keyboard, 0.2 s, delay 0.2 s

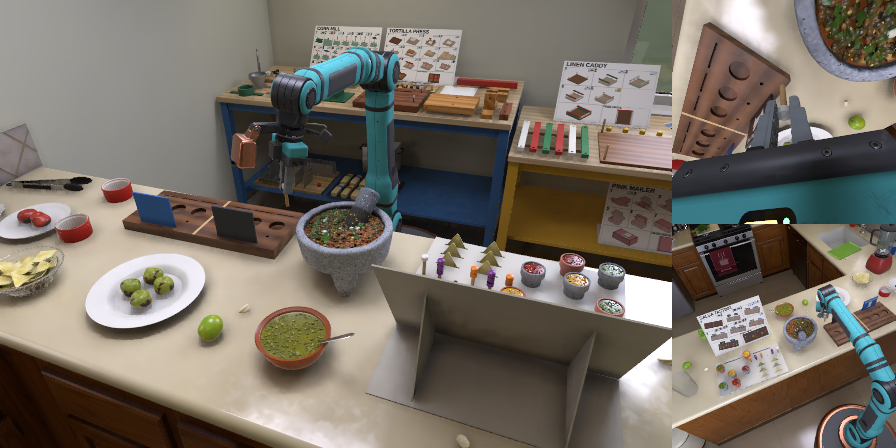R -147 547 1041, -17 98 -9, 46 0 -89, 15. Base. Camera 738, -3 54 84, 100 5 0

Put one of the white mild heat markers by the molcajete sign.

> a15 f30 w6 x14
